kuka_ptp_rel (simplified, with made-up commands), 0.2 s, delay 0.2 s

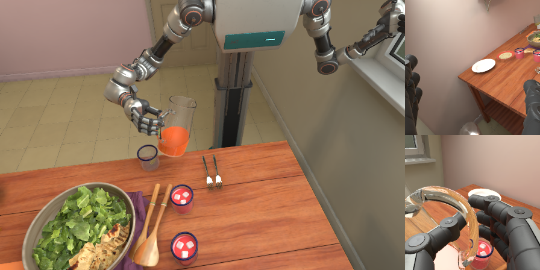R joints -19 36 37 124 105 -56 33, 497 -435 325, 77 63 -11, 64 -75 15, 8, tips 0 -14 144, 23 4 145, 0 11 146, -23 12 147. L joints -7 28 69 126 -69 89 -148, 337 433 501, 80 -60 -7, -57 -72 -41, 126, tips 0 76 145, 23 -74 147, 0 -74 147, -23 -74 147. Torso joints 920. Base. Camera 1084 -360 890, -67 9 -73, 14 99 -1

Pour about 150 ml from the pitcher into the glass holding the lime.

R: PTP_REL {A1 0.01, A2 -0.61, A3 4.08, A4 -3.38, A5 0.22, A6 -1.13, A7 -6.14}
R: GRIP(0.0)
